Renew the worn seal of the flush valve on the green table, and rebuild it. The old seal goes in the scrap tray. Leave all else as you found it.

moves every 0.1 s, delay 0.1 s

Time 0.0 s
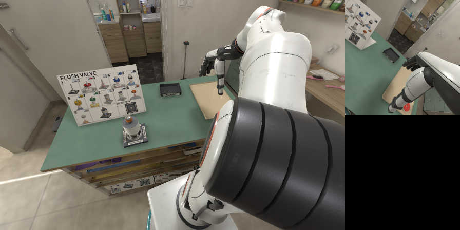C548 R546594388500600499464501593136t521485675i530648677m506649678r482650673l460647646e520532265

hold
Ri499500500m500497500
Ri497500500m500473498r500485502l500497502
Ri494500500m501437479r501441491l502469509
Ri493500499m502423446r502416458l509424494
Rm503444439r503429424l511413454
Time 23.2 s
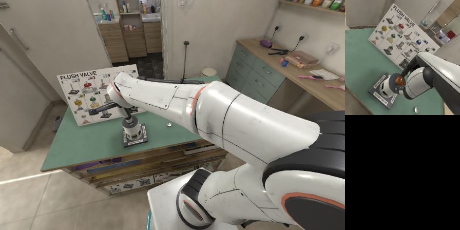C548 R446625356500600500455500589015t521540677i522590679m509562605r486558593l470555585e538533260

Rt501509497i502487496m500500498r500500499l501500499
Rt502519494i504476493m500499495r500500496l501501496
Rt502527492i505469490
Rt502526492m500500495r500500496l501501496
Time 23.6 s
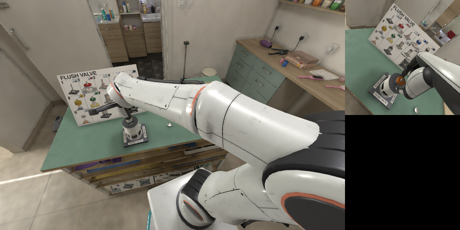C548 R446625356500600500455500589012t522542676i522588678m509562604r486558592l470556583e538533260

Rm500500495r500500496l501501497
Rr500500496l501501497
R501500499500498500500m500500496r499501496l500501497
R501500499499491500500m500500496r499501496l500500497
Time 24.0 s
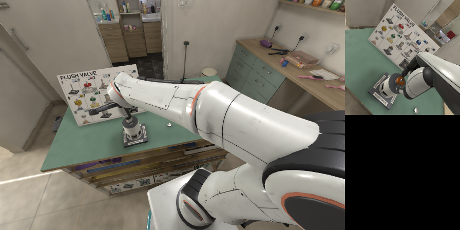C548 R446625356500600500455500589011t521542676i522587679m509562597r486558587l471557578e538533260

R501500499499484500500m500500496r499501496l500500497
R501500499500481500500m500500496r500501496l500501497
R501499498500480500500m500500496r500501497l500501497
R501499498500480500500
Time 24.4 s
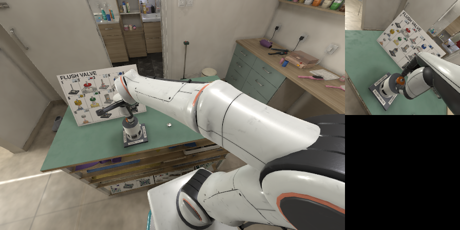C548 R446625356501600500438500579011t522542676i522588679m509562593r486558582l469558574e537533259

R501500499499480501500i505471489m500501498r500502498l500501499
R502499499499479501500
R502499499499479500500
R501500498499478500500
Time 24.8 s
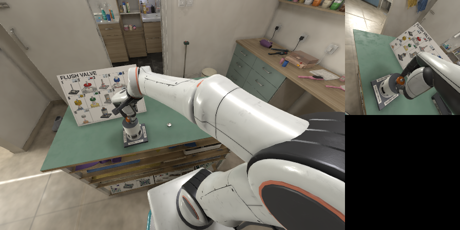C548 R446625356500600501417500556012t522542676i522588679m509563590r486560580l469559572e534532260

R502499498499475500500
R502499499499472501500
R502499499499472501500
R502499499499482500500
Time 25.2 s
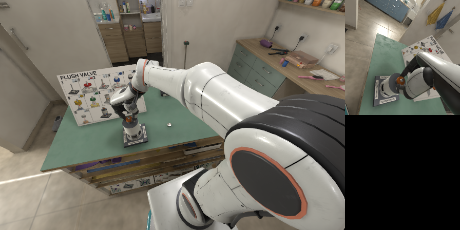C548 R446625356500600501402500522012t522542676i522588679m509563590r486560580l469559572e528531267

hold
R502499499499499500500
hold
hold
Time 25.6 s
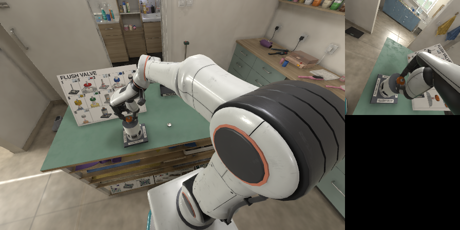C548 R445625356500600501400500506012t522542676i522588679m509563590r486560580l469559572e526531271

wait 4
R500499499t501514496i503483495
R497499499t500501500i500498500
R493499499t500499500i500501500
R489498501i499503500
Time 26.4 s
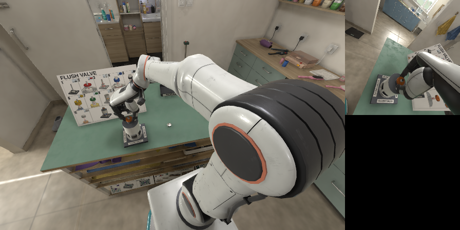C548 R445625356500600500400500506014t522540676i522587679m509563590r486560580l469559572e525531271

R486499508t500502499i499504500
R484499516t500505499i499504500
R479499514t499505498i499510500m500498504r500498503l500499502
R475499506t501501498i500514499m500496506r500497509l501497507
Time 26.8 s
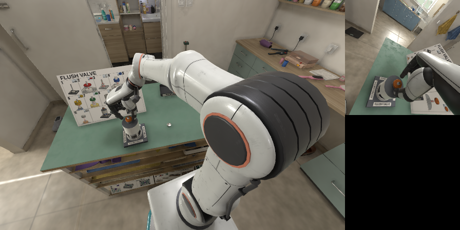C548 R440625359501600500400501506029t520527678i521591679m509563589r486560580l469559572e522531277

R477499492t504499498m500499510r500499507l500498505
R483499481t505498499m499500509r500499504l501498507
R496499474t508498500m499501508r500500503l501499506
R510500474t510495501m500501506
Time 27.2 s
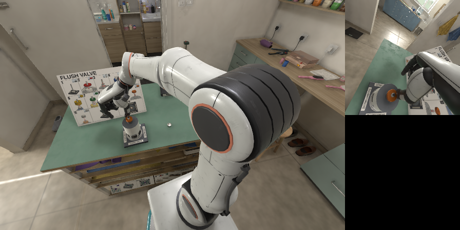C548 R431624358501600500400501505031t514530675i521604678m509561599r486558587l469557579e520531279

R522500483t510489502r500500503
R526501496t505485503m500501502r500500503l500500501
R522500510t499488502r500500503
R515500517t498494501r500500503
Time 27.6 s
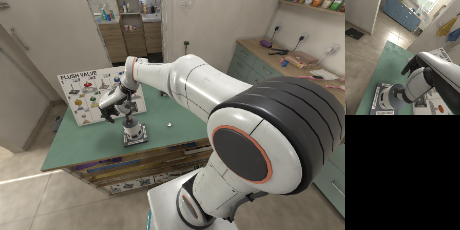C548 R437624352500600501400500506036t527525676i521605678m509562605r486558591l470556584e526531272

R504500520t496500500l501500501
R494499519t496505500
R485499513t496507500
R479499505t497510499
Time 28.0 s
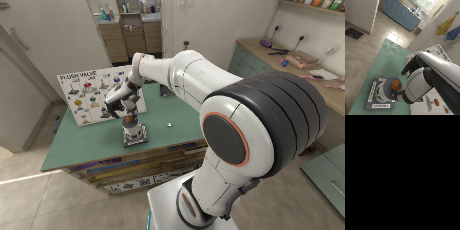C548 R439624359500600500400500506043t524518677i521605678m509562605r486558594l470556585e523531277

R478499492t500511499
R483499481t504512499
R496499474t507509500
R510500474t510503501
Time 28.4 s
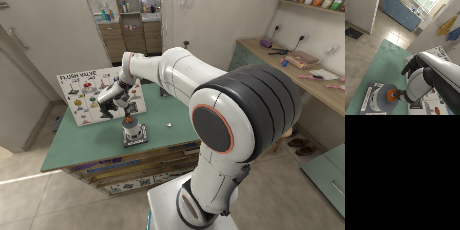C548 R431624358501600500400501505032t514530675i521605678m509562605r486558594l470556585e521531279

R521500484t507495502
R525500497t503491502
R522500509t499490501
R516500518t496489501
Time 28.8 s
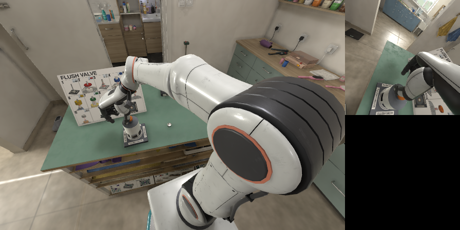C548 R437624352500600500400500506026t528536676i521605678m509562605r486558594l470556585e526531272

R505500522t493490500
R494499522t490496500
R484499515t490501499
R478499506t493506499
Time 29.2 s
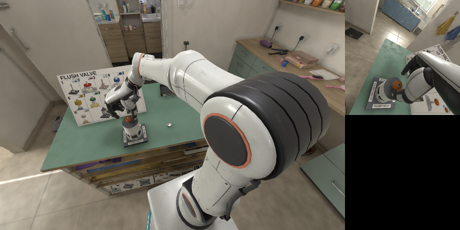C548 R439624359500600500400500507043t525518677i521605678m509562605r486558594l470556585e523531276

R478499492t497508499
R483499483t502509500
R491499485t506508500
Rt511505501
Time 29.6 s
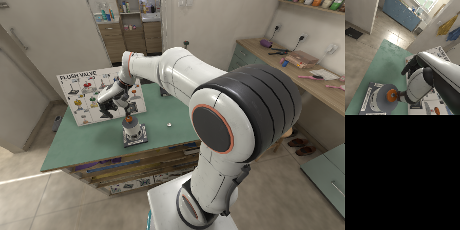C548 R431624358501600500400501505037t510525675i521605678m509562605r486558594l470556585e520531279

R501500497t510499501
Rt508497501
R503499497t506495501
R508500488t504494501
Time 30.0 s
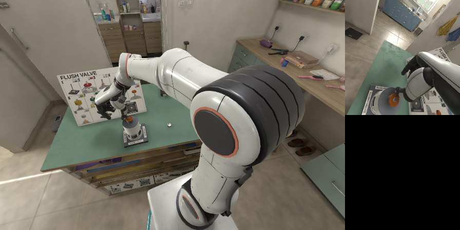C548 R430624357500600500400500506029t521532676i521605678m509562605r486558594l470556585e521531279

R515500481t503492501
R522501486500500500500t501490501
R525501497t498488501
R522500509t495491501
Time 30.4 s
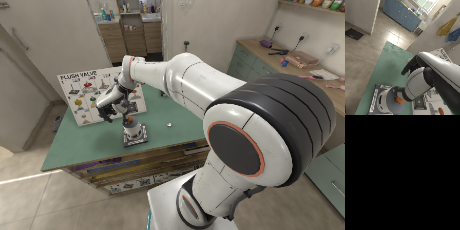C548 R434624352500600500400500506032t528530676i521605678m509562605r486558594l470556585e525531273

R515499517t494495500
R504499521t494499500
R494499520t496502500
R485500513t497504500
